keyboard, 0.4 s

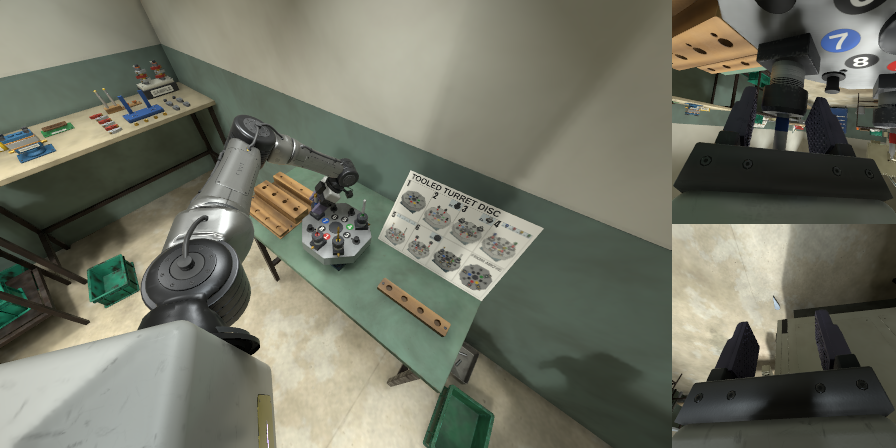R 261 369 -432, 0 100 0, 80 0 -61, 61. L -75 622 589, -63 76 -14, 22 0 -98, 53. Base. Head 75 52. Camera 769, 0 78 62, 100 0 0

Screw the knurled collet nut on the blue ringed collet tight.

L> q47
